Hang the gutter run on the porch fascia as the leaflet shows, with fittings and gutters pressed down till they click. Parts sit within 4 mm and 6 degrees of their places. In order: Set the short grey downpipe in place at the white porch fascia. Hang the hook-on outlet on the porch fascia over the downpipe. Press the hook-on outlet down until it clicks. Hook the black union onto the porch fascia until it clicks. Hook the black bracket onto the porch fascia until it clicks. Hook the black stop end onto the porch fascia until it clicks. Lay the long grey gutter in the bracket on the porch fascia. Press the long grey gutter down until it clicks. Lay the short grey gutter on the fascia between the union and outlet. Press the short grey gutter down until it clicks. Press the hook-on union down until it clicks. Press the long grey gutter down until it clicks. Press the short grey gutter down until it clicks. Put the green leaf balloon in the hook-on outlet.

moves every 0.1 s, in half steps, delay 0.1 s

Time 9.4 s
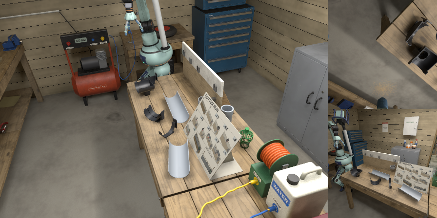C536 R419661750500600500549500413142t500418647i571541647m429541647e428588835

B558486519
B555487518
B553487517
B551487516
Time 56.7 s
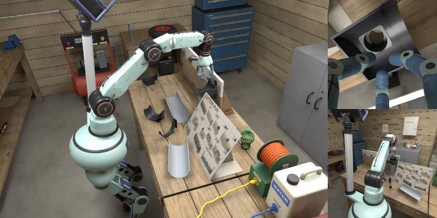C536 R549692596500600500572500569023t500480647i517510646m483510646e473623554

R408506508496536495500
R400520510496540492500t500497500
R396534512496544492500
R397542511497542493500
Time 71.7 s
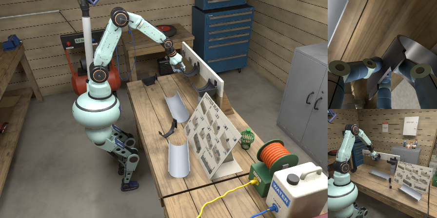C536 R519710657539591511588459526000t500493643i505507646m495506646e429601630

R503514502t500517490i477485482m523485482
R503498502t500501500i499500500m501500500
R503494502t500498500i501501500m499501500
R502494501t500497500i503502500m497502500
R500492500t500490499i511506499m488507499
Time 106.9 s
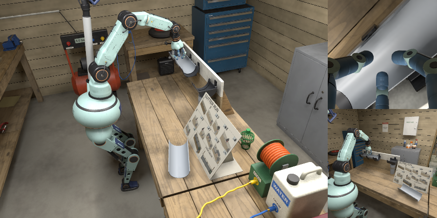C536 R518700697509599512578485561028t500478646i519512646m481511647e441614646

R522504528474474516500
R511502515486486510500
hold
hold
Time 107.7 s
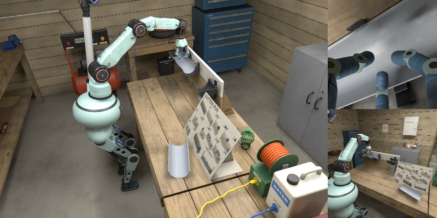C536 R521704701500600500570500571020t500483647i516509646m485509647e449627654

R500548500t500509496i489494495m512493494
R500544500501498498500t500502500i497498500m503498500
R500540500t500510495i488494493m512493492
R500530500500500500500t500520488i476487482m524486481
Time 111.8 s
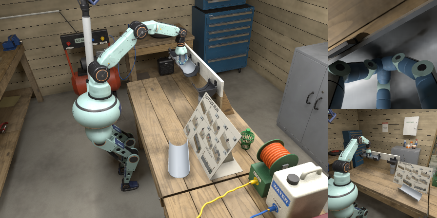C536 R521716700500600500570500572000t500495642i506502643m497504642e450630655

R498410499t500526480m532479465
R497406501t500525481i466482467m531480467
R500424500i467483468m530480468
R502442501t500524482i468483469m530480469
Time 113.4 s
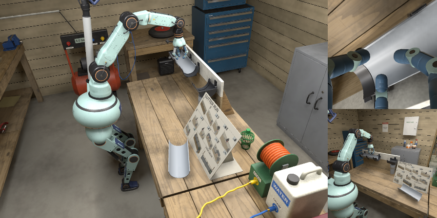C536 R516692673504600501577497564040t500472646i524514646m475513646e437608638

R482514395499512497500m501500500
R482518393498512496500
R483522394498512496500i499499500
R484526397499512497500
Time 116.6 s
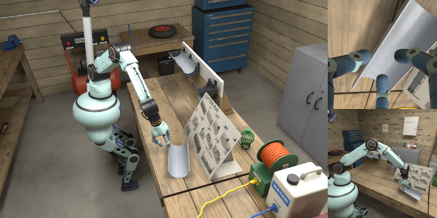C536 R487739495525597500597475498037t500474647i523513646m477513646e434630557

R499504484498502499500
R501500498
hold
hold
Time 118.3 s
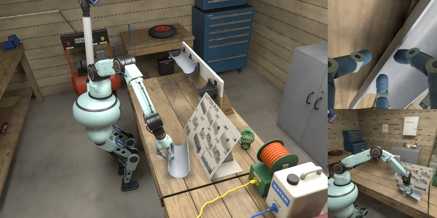C536 R492756493526597499597474498031t500477647i521512646m479512646e439643552

Rt500505500i496498500m504498500
Rt500505500i496498500
Rt500505500i496498500m504498500
Rt500505500i496497500m504498500
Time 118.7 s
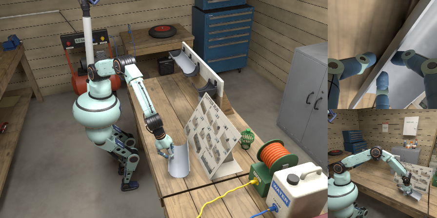C536 R492756493526597499597474498021t500483647i517510646m483510646e439643552

Rt500505500i496497500m504498500
Rt500505500i496497500m504498500
Rt500505500i496498500m504498500
Ri496498500m504498500
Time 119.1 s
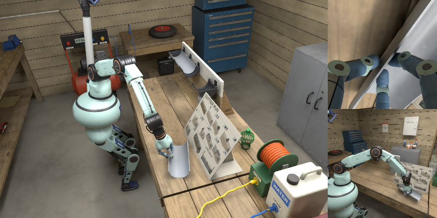C536 R492756493526597499597474498010t500489647i512507647m487508646e439643552

Rt500500499i495497500m504497500
Rt500499499i495497499m504497500
Ri499499499m505497499
Ri501500499m505497499
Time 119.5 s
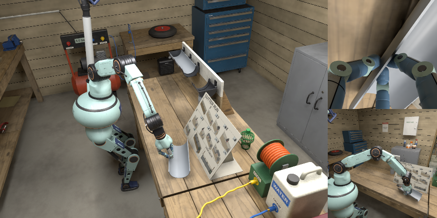C536 R492756493526597499597474498006t500488647i509506647m491506647e439643552

Rm505497500
Rt500511495i486492492m512492492
Rt500524485i470483477m527483476
Rt500534473i461477458m537478456
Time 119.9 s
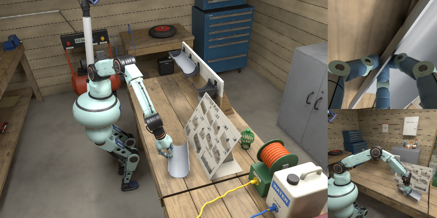C536 R492756493526597499597474498001t500490646i507504645m495504647e439643552

Rt500534473i462478458m537478456
R500482500
R500456500
R503430517501498498500
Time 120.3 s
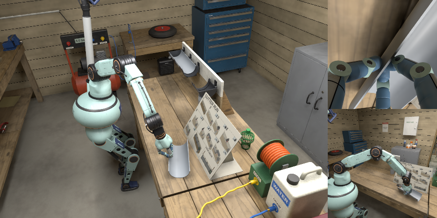C536 R492754493525597499597474498000t500492645i505504645m496504646e439640553

R508416542501496498500
R515418563499496497500
R516428576501494498500
R517434582501494498500
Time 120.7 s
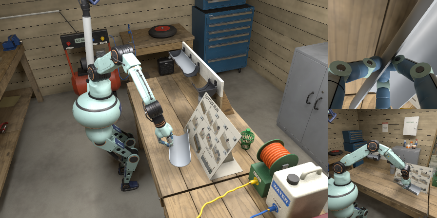C536 R494737503527596500596473500000t500492645i505504645m496504646e437625564

R517434585501494498500
R517432585501492498500
R517432585501492498500
R518432583501494498500
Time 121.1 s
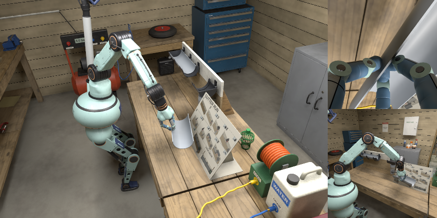C536 R498722521528596501596472505000t500492645i505504645m496504646e434612578

R518434583502494497500
R517432585502494497500
R515434583503494499500
R517434582503492499500
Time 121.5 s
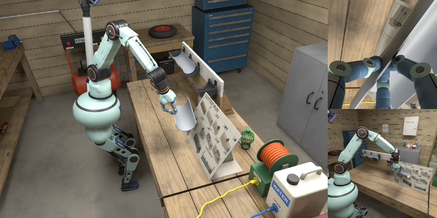C536 R502708539530595503595470509000t500492645i505504645m496504646e428603591

R518434583502492497500
R517434582502494497500
R517434582501494498500
R518432583501494498500
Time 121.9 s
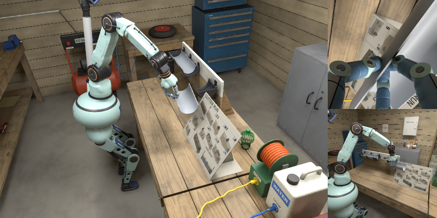C536 R505694557531595505594469513000t500492645i505504645m496504646e422597602

R518434583502494497500
R518434583501494496500
R519438586501492496500
R524450589502492497500
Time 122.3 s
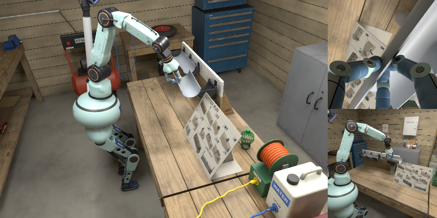C536 R510679576532594506593467518000t500492645i505504645m496504646e415593610

R531464592501494498500
R540490590501494498500
R546520588502494497500
R550544578502494497500
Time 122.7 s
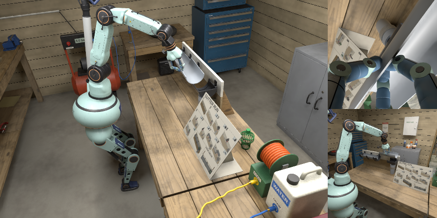C536 R517674596533594508591466522000t500492645i505504645m496504646e416594614

R551558571
R544556557501496498500
R535546544
R522528525501498496500
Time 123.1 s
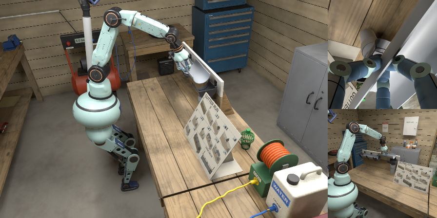C536 R527686610533594509591465525000t500492645i505504645m496504646e426598616

R506510509
R499500502
hold
hold
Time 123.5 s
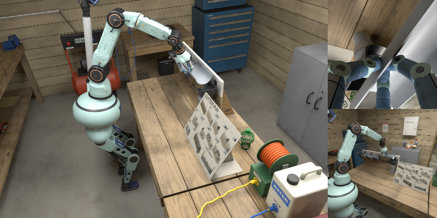C536 R529688612535593510590464525000t500492645i505504645m496504646e427598616

R500500522504500501500
R497502554508500503500
R496510570509502504500
R495524571511502502500
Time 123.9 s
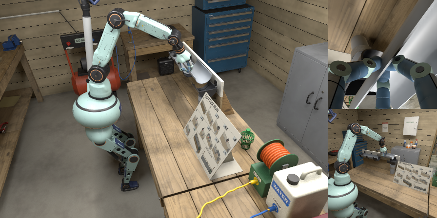C536 R529689620533593513590465524000t500492645i505504645m496504646e427599618

R498540549509500501500
R498552520506500502500
R501554503
R499550497
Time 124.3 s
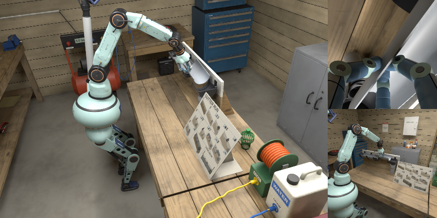C536 R528698628532593517591465521000t500492645i505504645m496504646e431601619

R501534496
R501514491
R501506491497500498500
R501510496492500497500
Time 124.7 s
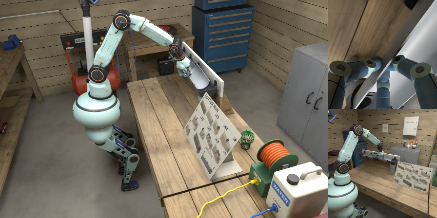C536 R528704627532593517591465521000t500492645i505504645m496504646e433602619

R501514498488500496500
R501514498486500495500
R500508500491500496500
R499502502
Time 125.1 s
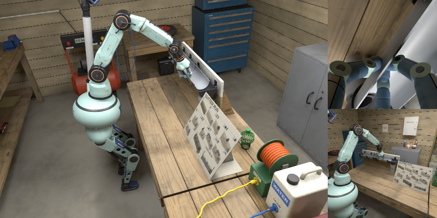C536 R528707627534594510590465524000t500492645i505504645m496504646e433602620

hold
hold
R500498500t500530478i465479464m534479462
Rt500515492i482489487m518489486
R500496500t500499500i500500501m500500501
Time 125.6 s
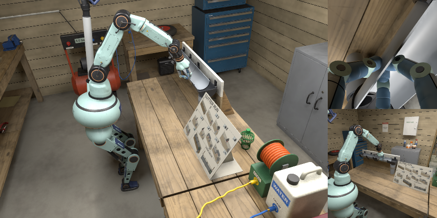C536 R528708628534593509590464524000t500492645i505504645m496504646e433602620

R500494500t500498500i502501500m498501500
R498484499t500496499i503502499m497502499
R498472499499500502500t500489500i510505500m488506499
R500456500495494504500t500486500i510505501
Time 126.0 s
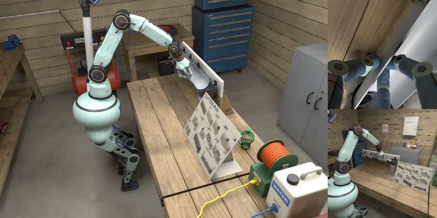C536 R528705627534593509590464524006t500487645i508506645m493506646e431601620

R506450502493486507500t500491501i509504501m490505501
R523470506488472518500t500498501i505502501m495502501
R541496511482460526500
R550510515482452529500i502501500
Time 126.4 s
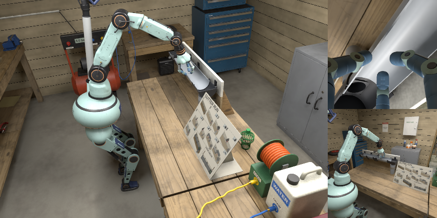C536 R531697628524597506588475540027t500477646i518510646m482511647e438606621

R547510516487452530500m499500500
R536506511490460525500
R527504506493470517500
R514502505496484509500
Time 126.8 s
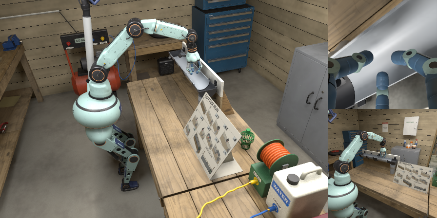C536 R539699631503600501573497568028t500477647i519511646m481511647e454621623

R505502503
R500500500500500500500
hold
R500504500t500506500i496497500m505497500
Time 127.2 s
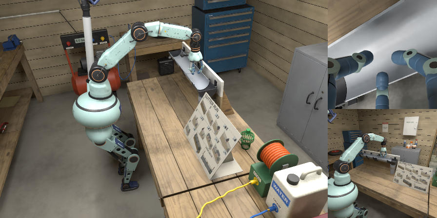C536 R540699631500600500570500572029t500477647i519511646m481511647e455623624

R502520501t500512500i490494500m510494500
R500538500
R500548500t500510496i488493495m512493494
R500548500t500502500i497498500m503498500
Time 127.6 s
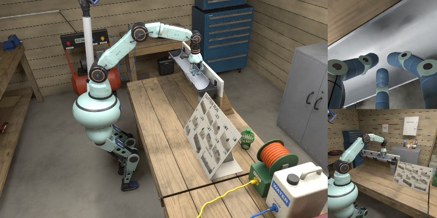C536 R541705631500600500570500571009t500488647i511506646m489506647e456624624

R500546500t500511495i488493493m513493492
R500544500t500498501i502501502m498501502
R500532500t500498501
R500522500
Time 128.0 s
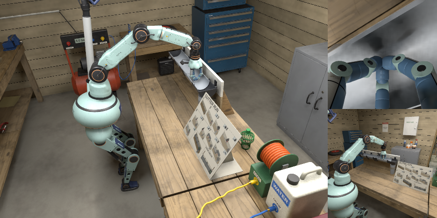C536 R541715631500600500570500571001t500491645i508504645m493504645e458626624

R499520502m498501501
R499528502t500497502
R500534500i502501502m498501502
R500540500t500497502i501501501m499500501
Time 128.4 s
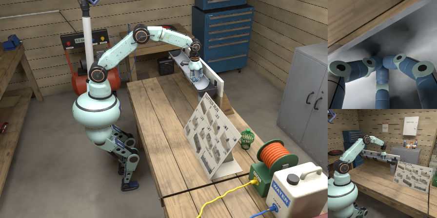C536 R541715631501600500570499572001t500492645i508505645m492505645e458626624

R500546500t500503499i493496497m506496497
R502552501t500509496i487493492m513492492
R502554501t500514493i481489487m519489487
R502550504t500517490i477486482m523486482
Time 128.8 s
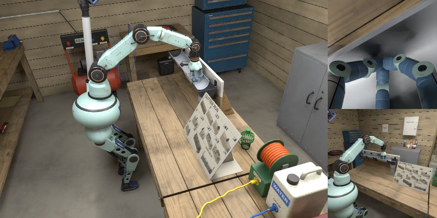C536 R540716631501600500570499571000t500494643i506504643m494504644e458627624

R502528504t500521486i473484476m527483476
R504502505t500523484i471482472m530482472
R502464504i470482472
R501426503
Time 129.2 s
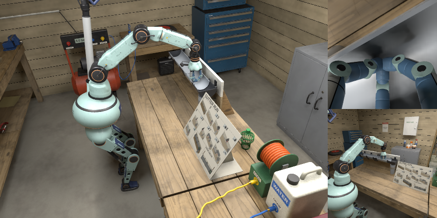C536 R541715631500600500570500572000t500494643i505503643m495503643e458626624

R498406499t500522484i471483474m529483473
R498414499t500520486i473485476m527484476
R500450500t500494503i504502503m496502503
Rt500501500i495497498m505497498
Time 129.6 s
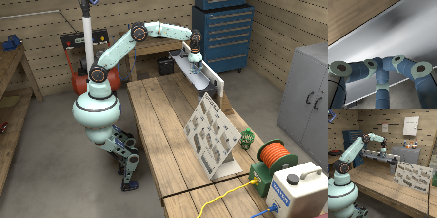C536 R540697631500600500570499571000t500494643i505503643m495503643e455622624

Rt500510494i484491488m516490488
R500500500t500496502i504503502m496503502
R500496517502508494500
R500492542504520488500
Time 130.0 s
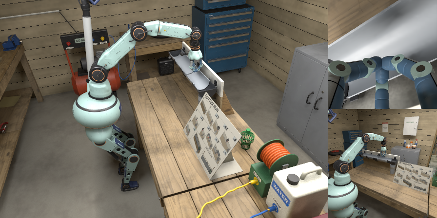C536 R541697631501600501571499571001t500491645i507504645m493504645e454621624

R498486567508532481500
R498482584511540476500
R498480591515542474500m499500500
R498482591518542474500
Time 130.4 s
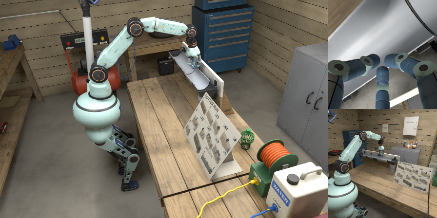C536 R541693647516599505585484551008t500488647i510506647m490506647e446613629

R499484579518536478500
R498488559513528485500
R501494534508516491500
R501498513505506496500
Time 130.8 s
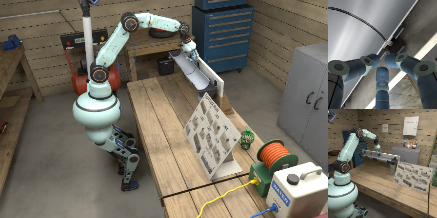C536 R541690662532594509591467527009t500488647i511506647m489506647e440609633

hold
hold
R504512501
R506524502
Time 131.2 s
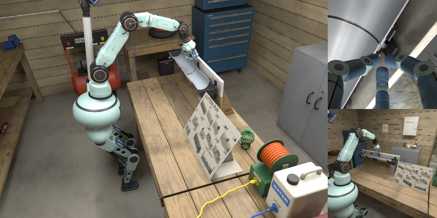C536 R541690663533594510591466525009t500488647i511506647m489506647e440609633

R509528501
R509528501
R509528501
R508528503
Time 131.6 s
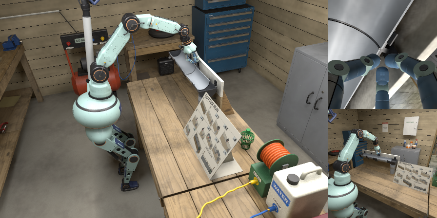C536 R543696663533594510591466525009t500488647i511506647m489506647e443612634

R508528503
R508524503
R506520502
R504520501
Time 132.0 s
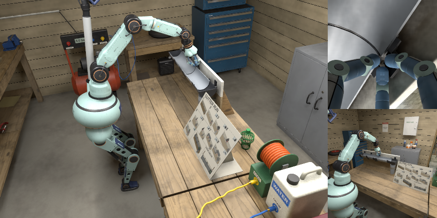C536 R545701664533594510591466525007t500488647i511506647m491505645e445614634

R506522502m497502502
R508524503m495503503
R508526503i503500501m492504504
R509530501i504501502m491504505
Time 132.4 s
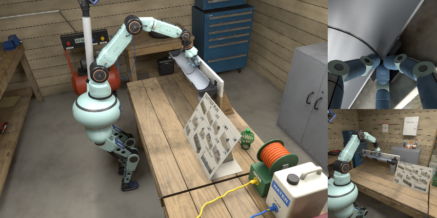C536 R545703664534594510590465525002t500488647i507505645m495504643e446615635

Ri506501503m489505506
Ri507502503m488505506
Rm487506507
Ri508502504m485506508
